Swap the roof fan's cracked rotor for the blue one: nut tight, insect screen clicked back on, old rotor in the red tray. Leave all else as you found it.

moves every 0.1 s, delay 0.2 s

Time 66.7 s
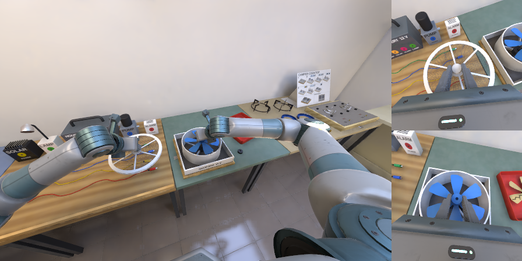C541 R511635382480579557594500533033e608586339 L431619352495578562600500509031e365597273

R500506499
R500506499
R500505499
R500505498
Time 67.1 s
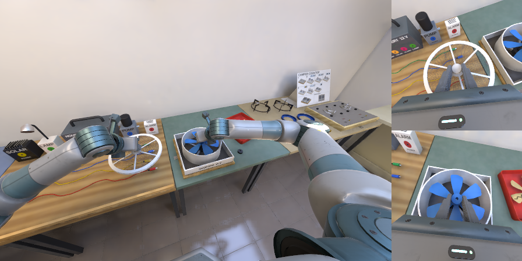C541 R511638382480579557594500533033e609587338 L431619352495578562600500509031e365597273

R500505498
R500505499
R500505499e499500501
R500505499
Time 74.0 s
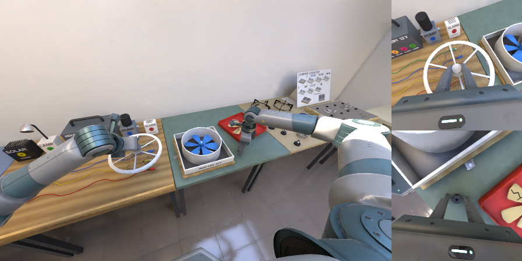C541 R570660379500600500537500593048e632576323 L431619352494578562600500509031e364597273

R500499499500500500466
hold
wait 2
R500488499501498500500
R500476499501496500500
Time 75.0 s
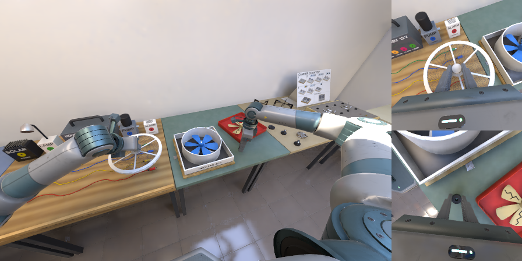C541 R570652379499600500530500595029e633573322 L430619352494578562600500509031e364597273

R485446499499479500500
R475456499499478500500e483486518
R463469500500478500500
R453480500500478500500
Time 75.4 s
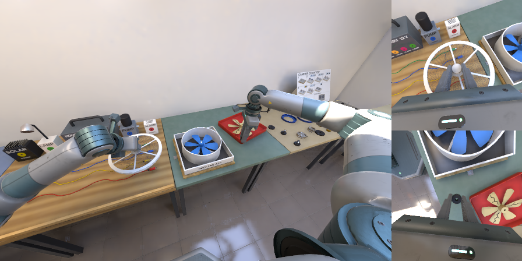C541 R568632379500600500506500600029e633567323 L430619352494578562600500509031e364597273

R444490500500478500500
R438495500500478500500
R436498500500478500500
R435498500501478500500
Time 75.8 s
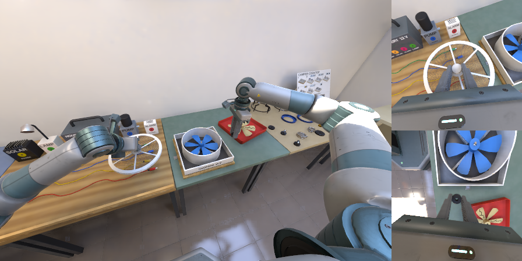C541 R552626380500600500480500598029e624566332 L430619352494578562600500509031e364597273

R434499500501478500500
R435499500501478500500e445501528
R439502500500479500500e448499524
R446506500500480501500e453502519
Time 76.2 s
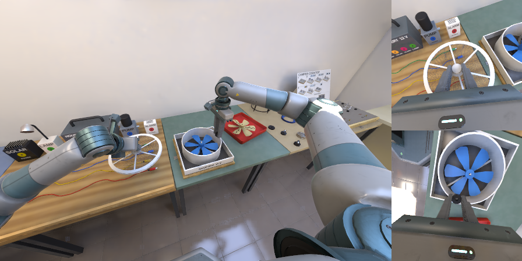C541 R530626380500600500455500589029e608567342 L431619351494578562600500509031e365597273

R461514500500482501500
R475521500501485501500
R489525499501488500500
R496524499501491500500
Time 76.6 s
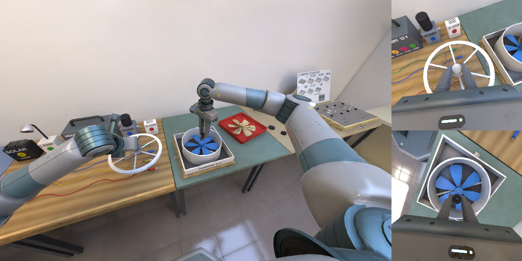C541 R513629381500600499436500576029e592567349 L431619351495578562600500509031e365597273

R499517499500494500500
hold
hold
hold
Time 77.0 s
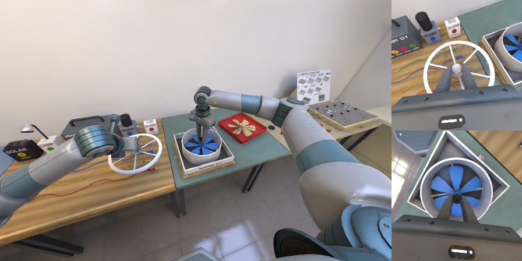C541 R511637381500600500428500569029e590572350 L431619351495578562600500509031e365597273

hold
hold
hold
R501499499
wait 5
R501501499
R501503499
R501505498
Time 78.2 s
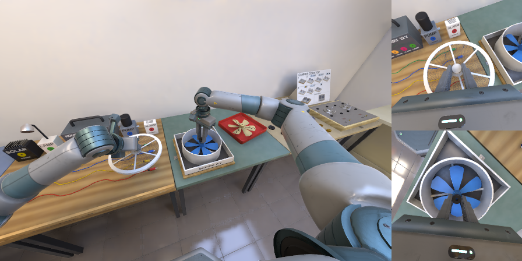C541 R511637381500600500428500569029e590572350 L431619351495578562600500509031e365597273

R500506499
R500505499
R500504499
hold
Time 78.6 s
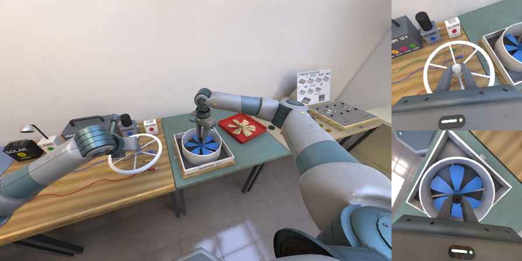C541 R511639381500600500428500569029e590573350 L431619351495578562600500509031e365597273

R500499499
R501499499
hold
hold
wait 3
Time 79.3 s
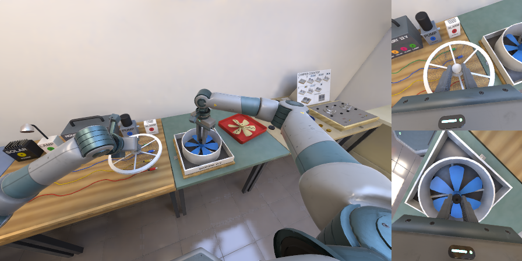C541 R511639381500600500428500569029e590573350 L431619351495578562600500509031e365597273

R501500500500504500500
R501500500500523500500
R501500500500545500500
R501500500500561500500
R501500500500568500500
R501500500500570500500
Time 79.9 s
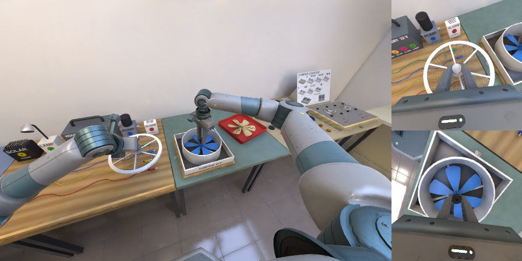C541 R511639381500600500444500583029e590574350 L431619351495578562600500509031e365597273

R501500500500571500500
R502500500500571500500
R502500500500571500500
R502500500500571500500
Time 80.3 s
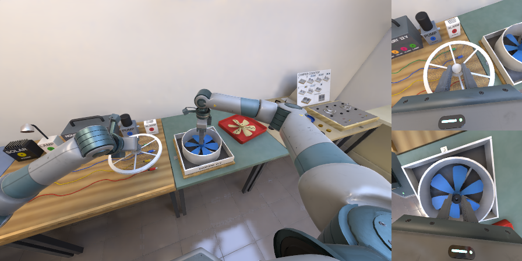C541 R511639381500600500521500598029e590576349 L431619351495578562600500509031e365597273

R502500500500571501500e497505500
R502500500500571501500
R502500499500570501500
R502500499500570501500
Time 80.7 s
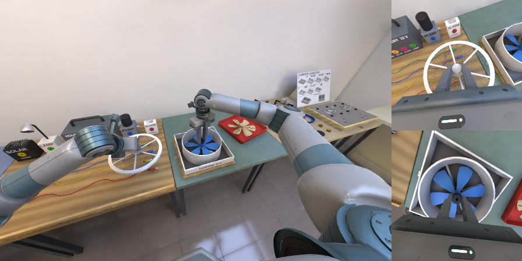C541 R511640381500600500587499550029e589578349 L431619351495578562600500509031e365597273

R502500499500571501500
R502500499500571501500
R502500499500571501500
R501500499500571501500
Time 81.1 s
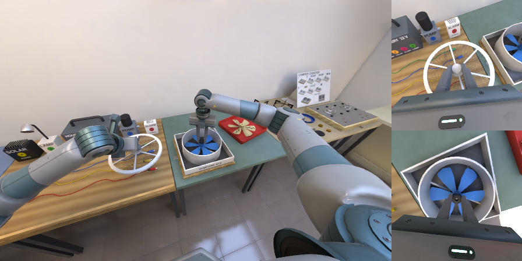C541 R511640381501600500596500470029e589580349 L431619351495578562600500509031e365597273

R501500499500568500500
R501500499500556500500
R501500499500540500510
R501500499500522500500
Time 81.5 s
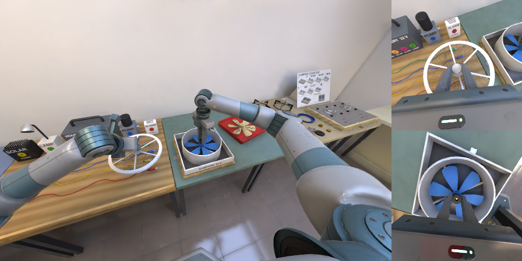C541 R511640381500600500543500410029e588584348 L431619351495578562600500509031e365597273

R500499499500510500500
hold
R499498499500497500500
R499498499500478500500
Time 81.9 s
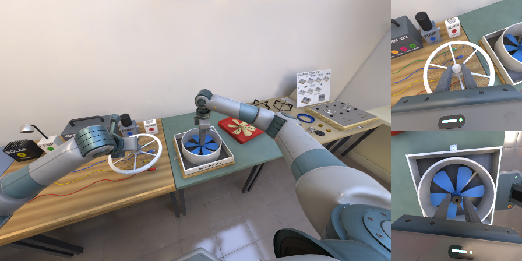C541 R511640381500600500509500400039e588585347 L431619351495578562600500509031e365597273

R499499499500457500500e501491502
R500499499501441500500
R500499499501435500500
R500498499500433500500
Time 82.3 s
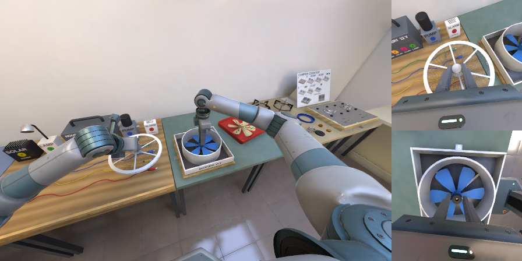C541 R511640381500600499529499404039e588584348 L431619351495578562600500509031e365597273

R500498498500432500500
R500499499500432500500
R500499499500432500500
R500499499500433500500
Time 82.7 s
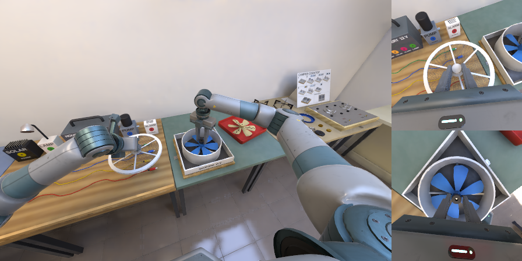C541 R511640381500600500588499452039e589581349 L431619351495578562600500509031e365597273

R500499499501433500500
R500499499501433500500
R500499499500432500500
R500499499500432500500
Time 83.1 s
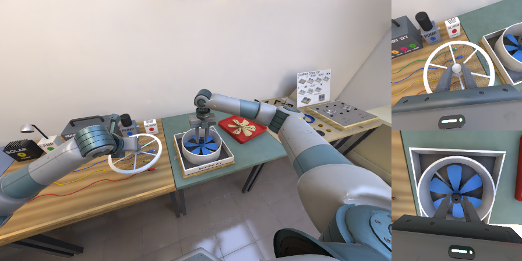C541 R511640381500600500596500530039e589579349 L431619351495578562600500509031e365597273

R500499499500433500500
R500498499500433500500
R500498499500433500500
R500498499500432500500
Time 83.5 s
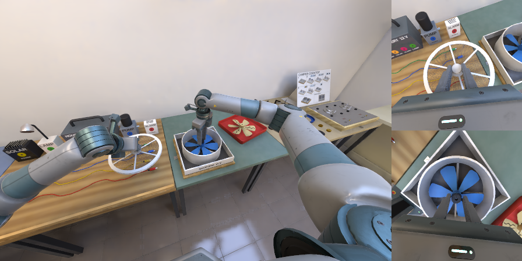C541 R511640381500600500545500589039e590577349 L431619351495578562600500509031e365597273

R500499499500432500500
R501500498500433500500
R501499499501433500500
R500499499501433500500
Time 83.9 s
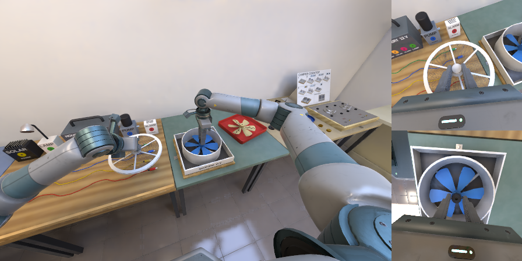C541 R511640381500600500468500595039e590575349 L431619351495578562600500509031e365597273

R500498499501432500500e498492502
R500499499500432499500
R500499499500433499500
R500499499500433500500
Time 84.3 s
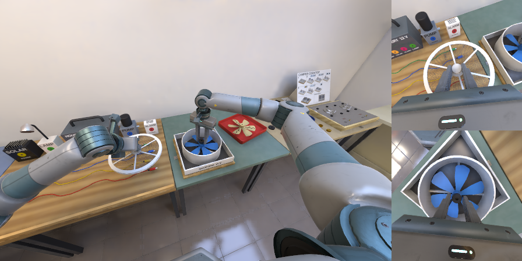C541 R511640381500600500410499543039e590573349 L431619351494578562600500509031e365597273

R500499499500433500500
R501499499500432500500
R500499499500436500500
R500499499500455500500
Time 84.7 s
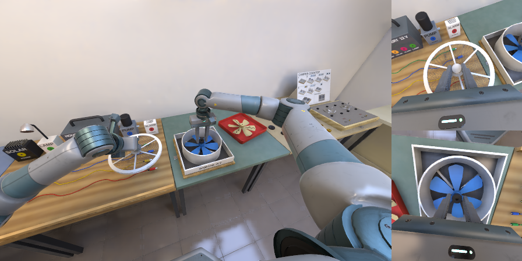C541 R511639381500600500406500466039e590571350 L431619351495578562600500509031e365597273

R500499499501476500500
hold
hold
hold
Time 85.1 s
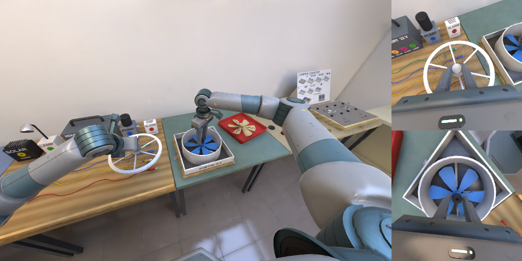C541 R511639381500600499441499419039e590570350 L431619351495578562600500509031e365597273

R500499498500500500461
hold
hold
hold
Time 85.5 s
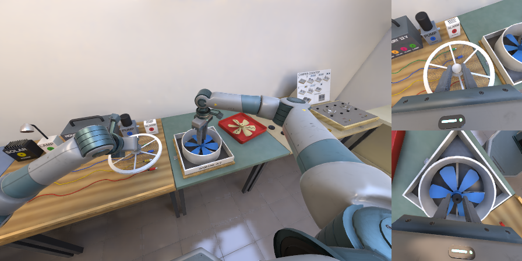C541 R511639381500600500442500418031e590570350 L431619351495578562600500509031e365597273

R501499499500504500500
R501499499500524500500
R501499499500546500500
R501499500500562500500
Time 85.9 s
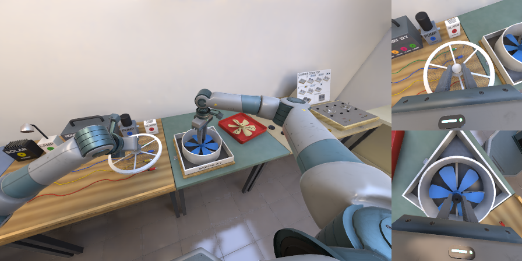C541 R511639381500600500440500420029e590570350 L431619351495578562600500509031e365597273

R501499500499568500500e496502501
R501499500499571500500
R501499500500571500500
R501499500500571500500
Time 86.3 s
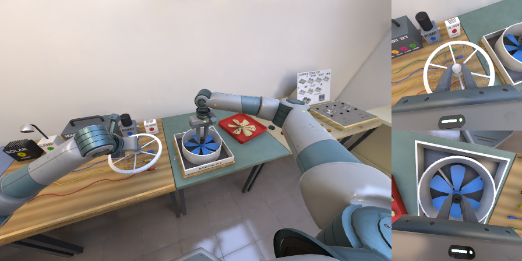C541 R511640381500600500403500477029e590572350 L431619351495578562600500509031e365597273

R501499500500571500500
R501499500500571501500
R501499500500571501500
R501499500500571501500
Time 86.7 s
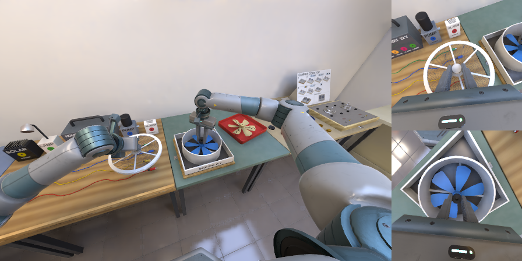C541 R511640381500600500418500557029e590573350 L431619351495578562600500509031e365597273

R501499500500572500500
R501499500500572500500
R501499500500571500500
R501499500500571500500e498504500
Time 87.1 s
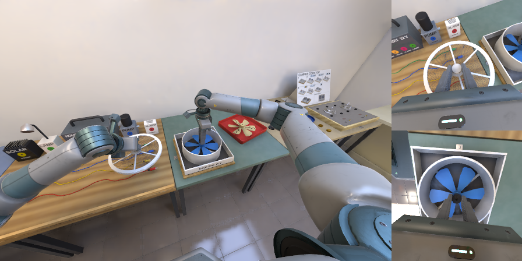C541 R511640381500600500488500599029e590575349 L431619351495578562600500509031e365597273

R501499499500571500500
R501499499500571500500
R501499499500571500500
R501499499500571500500
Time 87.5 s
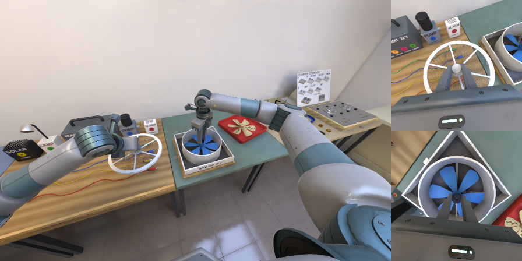C541 R511640381500600500566500576029e590577349 L431619351495578562600500509031e365597273

R501499499500571501500
R501499499500571501500
R501499499500571501500
R501499499500571501500
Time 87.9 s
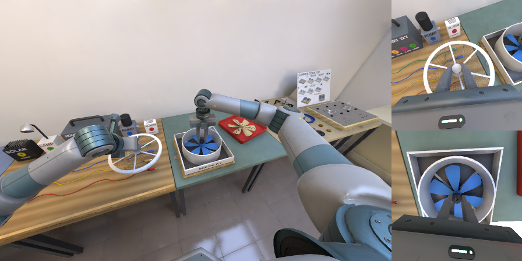C541 R511640381500600500600500502029e589579349 L431619351495578562600500509031e365597273

R501499499500571501500
R501499499500571501500
R501499499500569500500e497506499
R501499499500556500500
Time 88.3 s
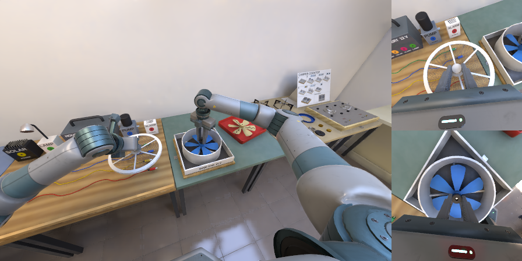C541 R511640381500600500569500427029e589582348 L431619351495578562600500509031e365597273

R501499499500540500510
R501499499500522500500
hold
hold
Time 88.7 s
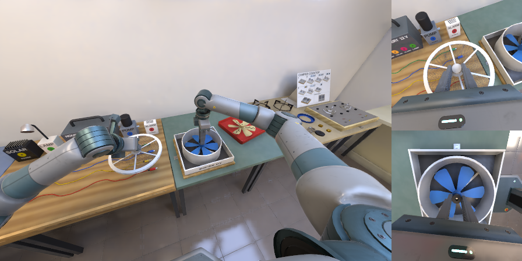C541 R511640381500600500513499401039e588584348 L431620351495578562600500509031e365597273

R500499499500497500500
R500499499500478500500
R500499499501457500500
R500499499501441500500
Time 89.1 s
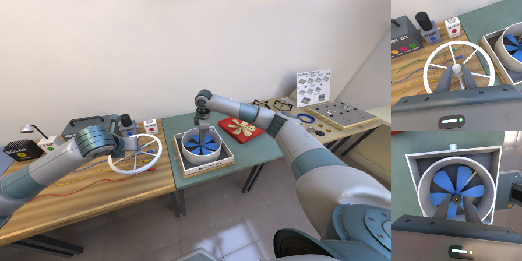C541 R511640381500600499511499401039e588585348 L431620351494578562600500509031e365597273

R500498499501435500500
R500498499500433500500
R500499499500432500500
R500499499500432500500
